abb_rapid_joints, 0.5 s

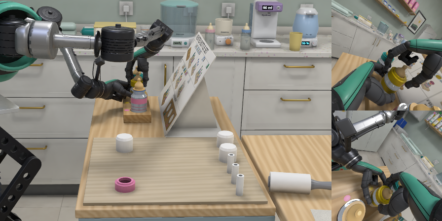R joints 91 42 -90 79 122 -69 -66, 520 -117 114, 1 1 -100, -11 99 1, 57, tips 15 11 124, 24 83 125, 7 83 125, -10 40 66, -22 39 59. L joints 88 -4 -122 91 -164 95 21, 515 -113 65, 80 -48 -36, -52 -86 0, 49, tips 14 -12 125, 24 -77 125, 6 -77 125, -10 -43 56, -22 -41 51. Torso joints 313. Base. Camera -542 -1703 642, 57 76 -32, 80 -59 2
T_ROB_R: MoveAbsJ [90.7,41.9,-90.4,78.8,122.0,-69.5,-66.5], vmax, fine, tool0;
T_ROB_R: g_MoveTo 56.9;
T_ROB_R: Set_thumb [14.9,10.9,124.4];
T_ROB_R: Set_index [23.9,83.1,125.5];
T_ROB_R: Set_middle [6.6,82.5,125.1];
T_ROB_R: Set_ring [-10.0,39.9,66.5];
T_ROB_R: Set_little [-21.6,39.1,59.2];
T_ROB_L: MoveAbsJ [88.3,-4.4,-121.8,91.1,-163.7,95.0,21.1], vmax, fine, tool0;
T_ROB_L: g_MoveTo 49.4;
T_ROB_L: Set_thumb [14.2,-12.4,124.5];
T_ROB_L: Set_index [23.8,-76.7,125.1];
T_ROB_L: Set_middle [6.3,-77.0,125.2];
T_ROB_L: Set_ring [-10.0,-43.3,55.7];
T_ROB_L: Set_little [-21.8,-41.4,51.0];
Set_torso [313.5];
Set_base [0.0,0.0,0.0];

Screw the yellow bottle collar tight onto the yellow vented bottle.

T_ROB_R: MoveAbsJ [90.7,41.9,-90.5,78.7,122.0,-69.5,-66.4], vmax, fine, tool0;
T_ROB_R: g_MoveTo 43.4;
T_ROB_R: Set_thumb [14.9,19.9,124.4];
T_ROB_R: Set_index [23.9,74.1,125.5];
T_ROB_R: Set_middle [6.6,73.5,125.1];
T_ROB_R: Set_ring [-10.0,39.8,66.4];
T_ROB_R: Set_little [-21.1,38.9,58.6];
T_ROB_L: MoveAbsJ [88.3,-4.4,-121.8,91.0,-163.7,95.0,21.2], vmax, fine, tool0;
T_ROB_L: g_MoveTo 34.8;
T_ROB_L: Set_thumb [16.5,-40.5,119.5];
T_ROB_L: Set_index [22.1,-63.2,123.3];
T_ROB_L: Set_middle [5.9,-64.2,121.8];
T_ROB_L: Set_ring [-10.3,-42.8,55.8];
T_ROB_L: Set_little [-21.1,-40.6,51.8];
Set_base [-0.1,-0.1,0.0];
